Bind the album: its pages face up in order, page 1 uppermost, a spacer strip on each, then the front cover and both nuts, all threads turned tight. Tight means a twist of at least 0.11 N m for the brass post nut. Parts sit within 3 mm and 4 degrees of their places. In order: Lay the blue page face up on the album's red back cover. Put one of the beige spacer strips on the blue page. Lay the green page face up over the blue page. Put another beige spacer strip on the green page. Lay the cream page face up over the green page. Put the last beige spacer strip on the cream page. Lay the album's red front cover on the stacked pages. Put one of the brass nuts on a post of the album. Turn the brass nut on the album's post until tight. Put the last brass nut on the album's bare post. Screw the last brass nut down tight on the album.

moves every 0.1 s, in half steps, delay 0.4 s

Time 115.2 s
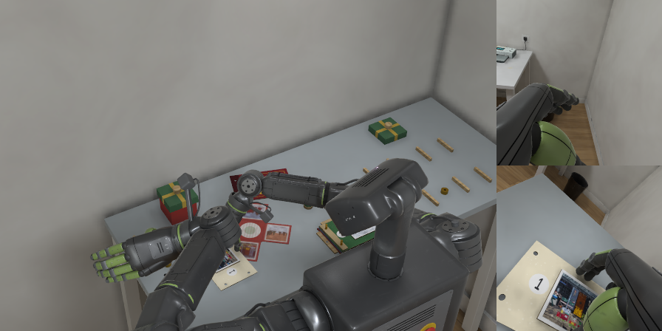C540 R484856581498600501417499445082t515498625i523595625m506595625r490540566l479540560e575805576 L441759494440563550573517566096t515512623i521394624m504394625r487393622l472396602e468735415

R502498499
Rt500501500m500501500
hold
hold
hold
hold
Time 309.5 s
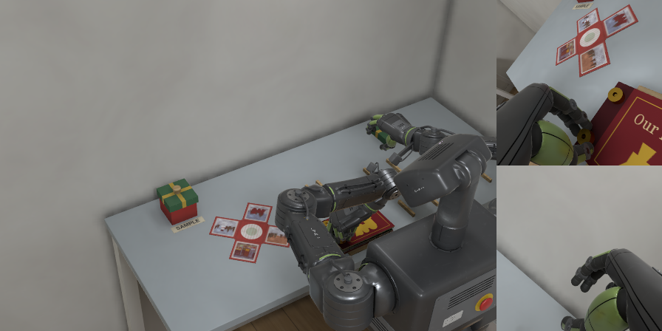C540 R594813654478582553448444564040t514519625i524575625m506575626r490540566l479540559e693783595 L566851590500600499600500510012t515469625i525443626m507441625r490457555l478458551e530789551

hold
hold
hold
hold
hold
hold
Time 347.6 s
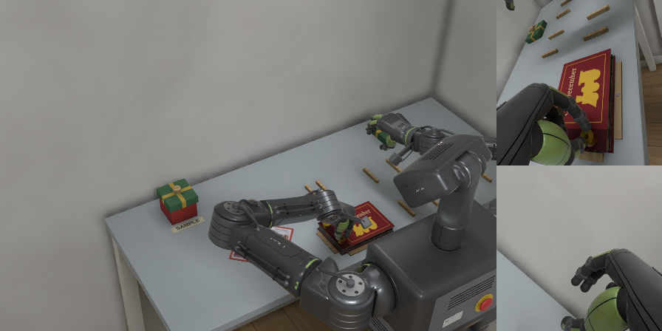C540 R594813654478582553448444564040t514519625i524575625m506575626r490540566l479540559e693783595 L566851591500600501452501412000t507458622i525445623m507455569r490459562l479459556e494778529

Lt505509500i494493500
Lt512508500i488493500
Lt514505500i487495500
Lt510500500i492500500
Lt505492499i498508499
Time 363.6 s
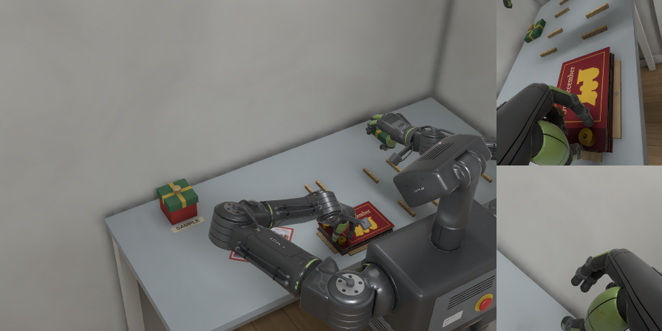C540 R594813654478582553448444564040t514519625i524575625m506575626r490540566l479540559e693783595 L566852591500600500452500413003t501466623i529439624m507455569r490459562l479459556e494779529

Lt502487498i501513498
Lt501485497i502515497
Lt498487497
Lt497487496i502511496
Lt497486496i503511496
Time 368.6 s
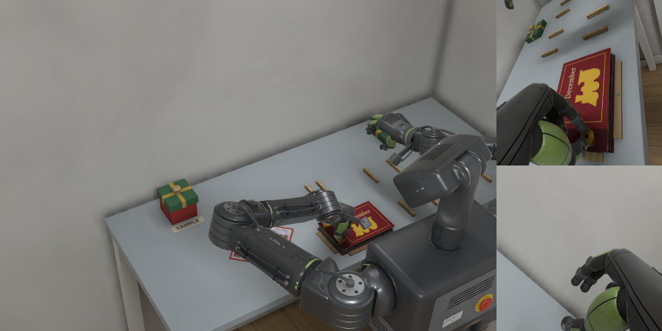C540 R594813654478582553448444564040t514519625i524575625m506575626r490540566l479540559e693783595 L566851591500600501452500412000t510461621i520444622m507455569r490459562l479459556e494778529

Lt495507502i504495502
Lt493510501i506493501
Lt495511501i505492501
Lt502509501i498492501
Lt510508500i491492500
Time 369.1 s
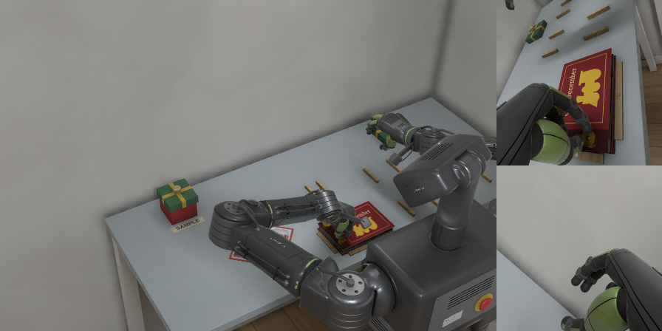C540 R594813654478582553448444564040t514519625i524575625m506575626r490540566l479540559e693783595 L566851592500600501452501412000t506455622i525447623m507455569r490459562l479459556e494778529

Lt514507500i487494500
Lt512503500i490498500
Lt506496499i495505499
Lt503488498i500512498
Lt501484497i502515497
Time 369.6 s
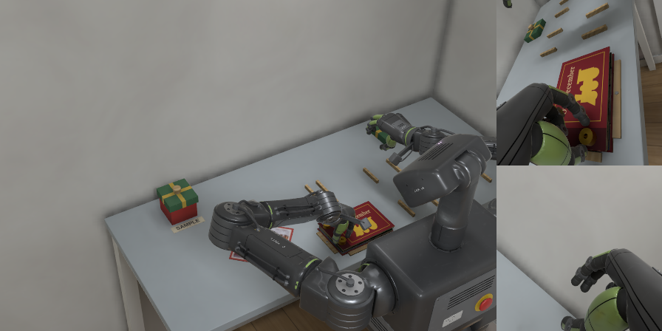C540 R594813654478582553448444564040t514519625i524575625m506575626r490540566l479540559e693783595 L566852591500600500452500412010t508470623i523434624m507455569r490459562l479459556e494779529

Lt498485496i502512497
hold
Lt498485496i503511496
Lt499486496
Li503507498
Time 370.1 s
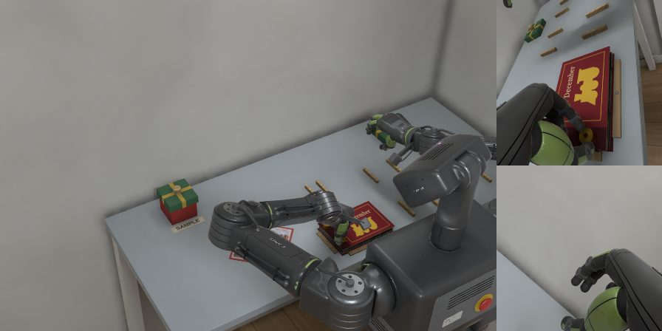C540 R594813654478582553448444564040t514519625i524575625m506575626r490540566l479540559e693783595 L566852591500600501452500412007t516469624i516439624m507455569r490459562l479459556e494779529

Lt500490498i503508498
Lt501490498i503508497
Lt501490498i502508497
Li501508497
Lt495505502i504496502
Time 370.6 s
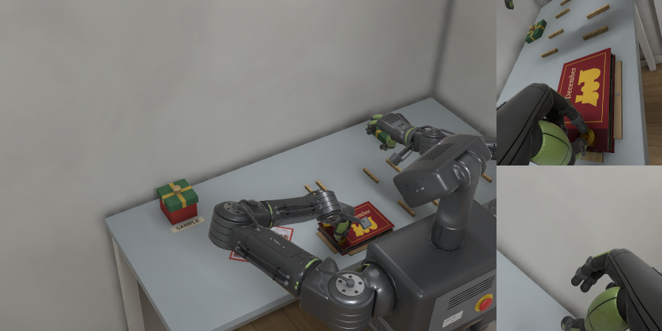C540 R594813654478582553448444564040t514519625i524575625m506575626r490540566l479540559e693783595 L566851591500600501452501412000t509460622i521445623m507455569r490459562l479459556e494778529

Lt494509502i506494502
Lt494510502i506492502
Lt500509501i501493501
L499500498t507508501i493493500
Lt513507500i487493500
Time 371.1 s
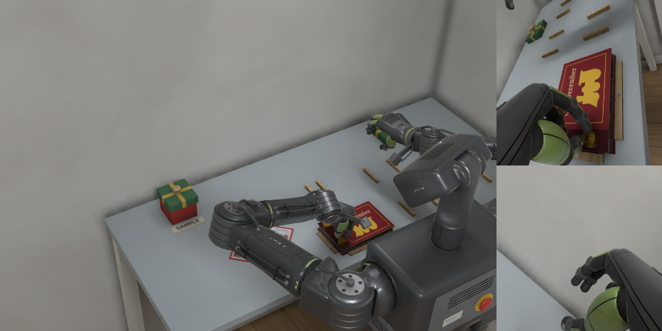C540 R594813654478582553448444564040t514519625i524575625m506575626r490540566l479540559e693783595 L566851592500600501452501412000t505457622i526446623m507455569r490459562l479459556e494778529

Lt513505500i487496500
Lt508499499i493502499
Lt504491498i499509498
Lt502485497i502514497
Lt498485497i502513497
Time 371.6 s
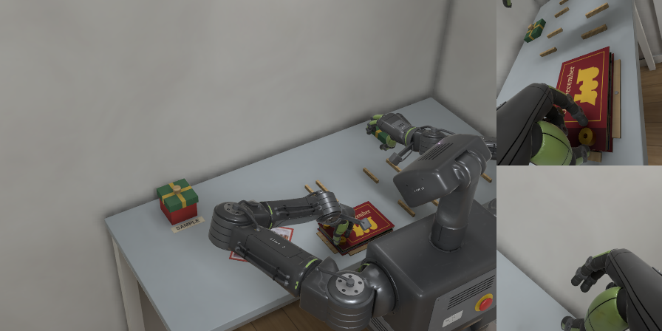C540 R594813654478582553448444564040t514519625i524575625m506575626r490540566l479540559e693783595 L566852591500600500452500412013t513472624i518433625m507455569r490459562l479459556e494779529

Lt498486496
Lt498486496i502512496
Lt499485496i503512496
Lt499484496i504512496
Lt499483496i504512496
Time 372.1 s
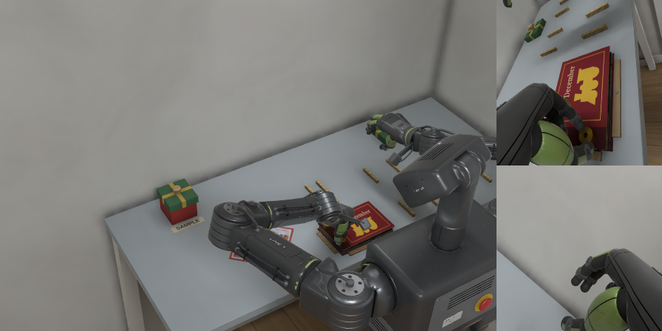C540 R594813654478582553448444564040t514519625i524575625m506575626r490540566l479540559e693783595 L566852591500600501452500412007t514469624i516439624m507455569r490459562l479459556e494779529

Lt500483496i502513496
Lt502483496i501513496
Lt503484497i500513496
Lt498498500i503501500
Lt496501500i503498500
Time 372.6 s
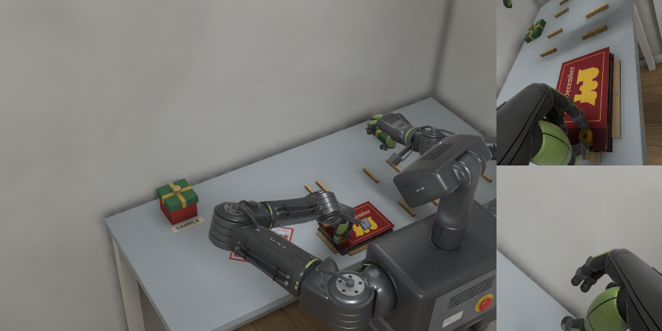C540 R594813654478582553448444564040t514519625i524575625m506575626r490540566l479540559e693783595 L566852591500600500452500412002t507465623i523441624m507455569r490459562l479459556e494779529

Lt496503500i504496500
Lt499504500i502496500
Lt505507500i496494500
Lt511507500i489493500
Lt514506500i487494500
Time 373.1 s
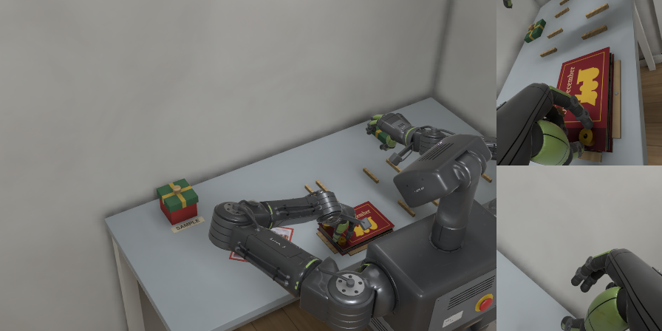C540 R594813654478582553448444564040t514519625i524575625m506575626r490540566l479540559e693783595 L566852591500600501452500412000t502463623i528442624m507455569r490459562l479459556e494779529

Lt510501500i490499500
Lt505494499i496506499
Lt502487497i501513497
Lt501485496i502515497
Lt498486496i502512497
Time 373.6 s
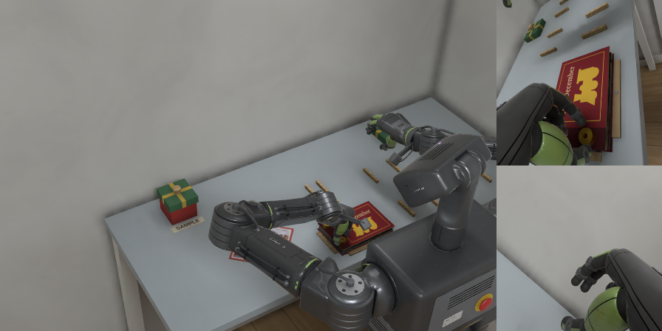C540 R594813654478582553448444564040t514519625i524575625m506575626r490540566l479540559e693783595 L566852591500600501452500412013t514472623i518433624m507455569r490459562l479459556e494779529

hold
Lt497486496i503512496
Lt498485496i504512496
Lt498484496i504512496
Lt499484496i503513496
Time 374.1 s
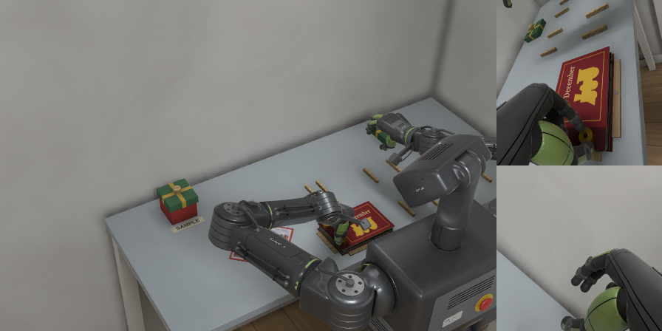C540 R594813654478582553448444564040t514519625i524575625m506575626r490540566l479540559e693783595 L566852591500600501452500412006t515468623i516439624m507455569r490459562l479459556e494779529

Lt500484497i502513496
Lt502484497i501513496
Lt502490498
Lt495504501i504497501
Lt494507501i506494501
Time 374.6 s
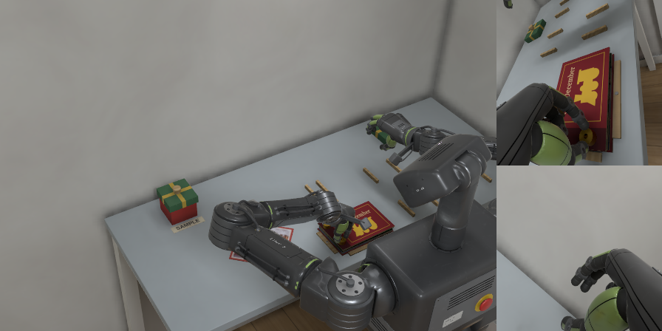C540 R594813654478582553448444564040t514519625i524575625m506575626r490540566l479540559e693783595 L566851591500600501452501412000t508463623i522442623m507455569r490459562l479459556e494779529

Lt494509501i505493501
Lt500510501i499492501
Lt508509500i491492500
Lt514507500i487494500
Lt513503500i489498500
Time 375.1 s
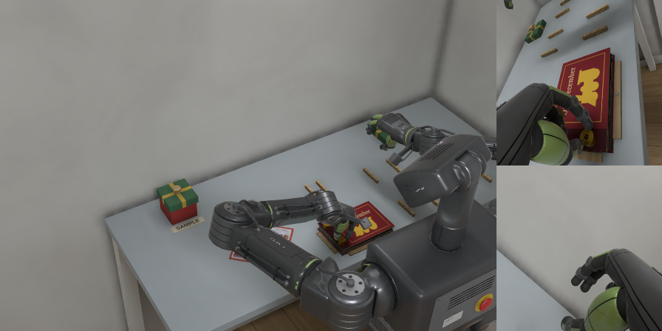C540 R594813654478582553448444564040t514519625i524575625m506575626r490540566l479540559e693783595 L566852591500600500452500412000t501463623i530441624m507455569r490459562l479459556e494779529

Lt508497499i495504499
Lt503490498i499510498
Lt501485497i502514497
Lt498486497i502513497
hold
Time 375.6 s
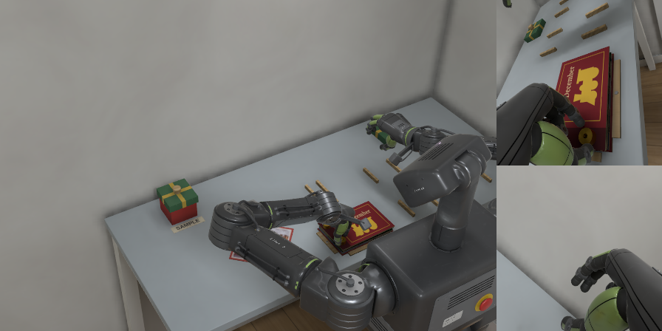C540 R594813654478582553448444564040t514519625i524575625m506575626r490540566l479540559e693783595 L566852591500600501452500412012t516471623i516433624m507455569r490459562l479459556e494779529

Lt497486496i502512496
Li503512496
Lt498485496i504512496
Lt499486496i504509497
Lt499489498i503509497
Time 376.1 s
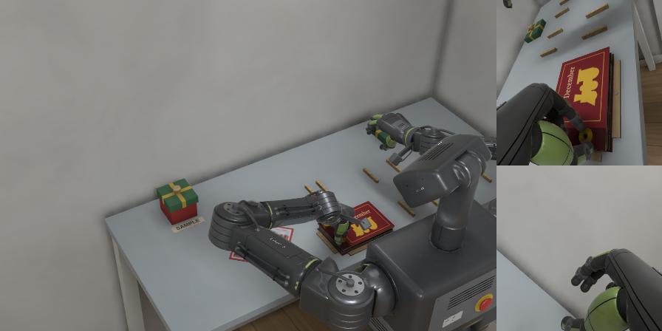C540 R594813654478582553448444564040t514519625i524575625m506575626r490540566l479540559e693783595 L566852591500600501452500412006t514468623i517439624m507455569r490459562l479459556e494779529

Lt500489498
Li500509497
Lt496503501i504498501
Lt494506501i505495501
Lt494508501i506493501
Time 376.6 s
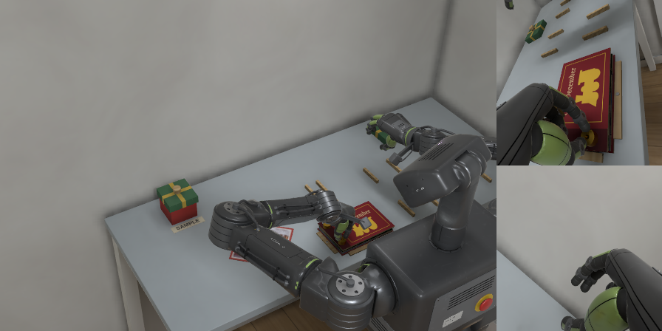C540 R594813654478582553448444564040t514519625i524575625m506575626r490540566l479540559e693783595 L566851591500600501452501412000t508459622i523445623m507455569r490459562l479459556e494778529

Lt498509501i502493501
Lt506509501i495493501
Lt512508500i488493500
Lt514505500i487495500
Lt509500499i491501499
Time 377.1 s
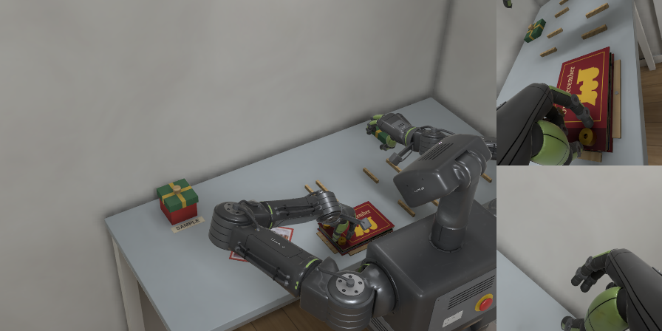C540 R594813654478582553448444564040t514519625i524575625m506575626r490540566l479540559e693783595 L566852591500600500452500412002t501465623i530439624m507455569r490459562l479459556e494779529

Lt504492499i497508499
Lt501486497i501514497
Lt501485497i502514497
Lt498486497
Lt498487496i503512496
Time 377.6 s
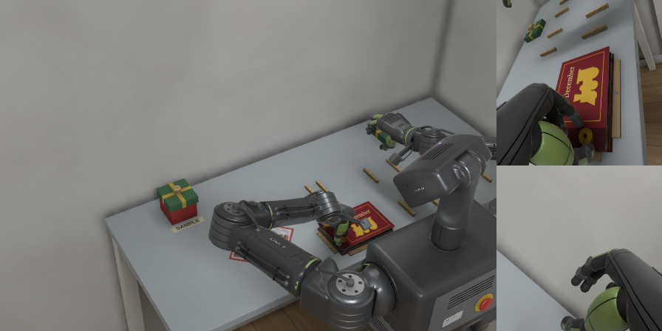C540 R594813654478582553448444564040t514519625i524575625m506575626r490540566l479540559e693783595 L566852591500600500452500412010t516470623i515436624m507455569r490459562l479459556e494779529

Lt498486496
Lt498485496i504512496
Lt499488497i503508497
Lt500490498i504509498
Lt501490498
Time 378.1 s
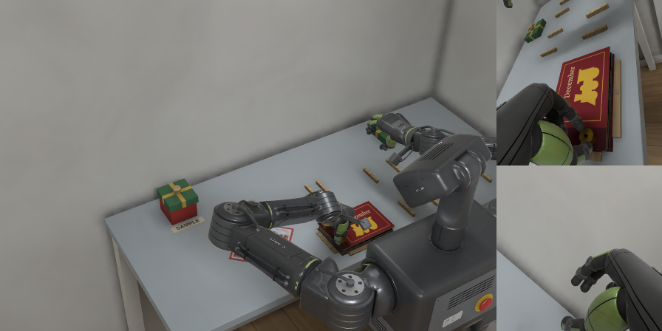C540 R594813654478582553448444564040t514519625i524575625m506575626r490540566l479540559e693783595 L566851591500600501452501412000t512465622i517443622m507455569r490459562l479459556e494779529

Li501509497
Lt502492499
Lt495506502i505495501
Lt493509502i506493502
Lt495511502i505492502
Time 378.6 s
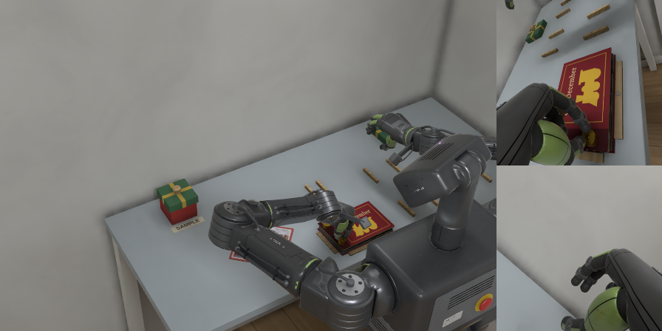C540 R594813654478582553448444564040t514519625i524575625m506575626r490540566l479540559e693783595 L566851592500600501452501412000t507457622i524446623m507455569r490459562l479459556e494778529

Lt502510501i498492501
Lt510509500i491493500
Lt514507500i487494500
Lt511503499i489498499
Lt506496499i495505499
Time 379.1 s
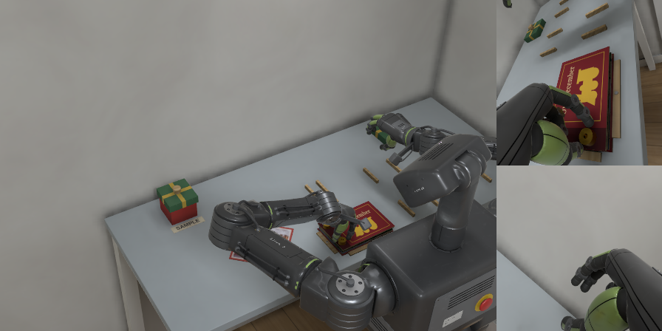C540 R594813654478582553448444564040t514519625i524575625m506575626r490540566l479540559e693783595 L566852591500600501452500412004t502466624i529438624m507455569r490459562l479459556e494779529

Lt503488498i500512498
Lt501484497i502515497
L501498498t498486497i502512497
Lt498486496
Li503511496
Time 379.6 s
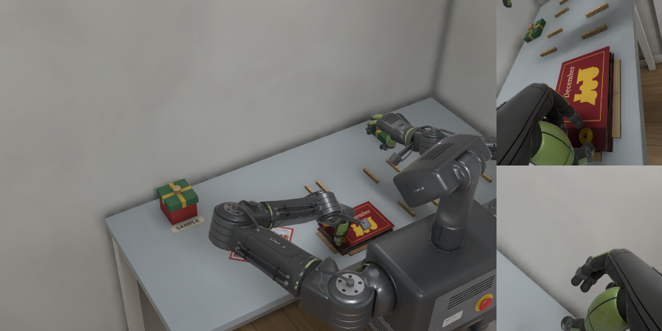C540 R594813654478582553448444564040t514519625i524575625m506575626r490540566l479540559e693783595 L566852591500600500452500412008t516470623i516438624m507455569r490459562l479459556e494779529

Lt499486496i503511496
Lt500488497i504509497
Lt500490498
Lt501490498i503508497
Lt501490498i501509497
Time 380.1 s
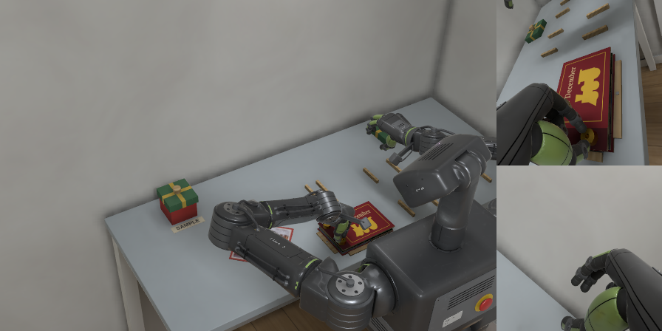C540 R594813654478582553448444564040t514519625i524575625m506575626r490540566l479540559e693783595 L566851591500600501452501412000t511462622i518443623m507455569r490459562l479459556e494778529

hold
Lt495506502i504497502
Lt493509502i506494502
Lt494510502i506493502
Lt500508500i502491501
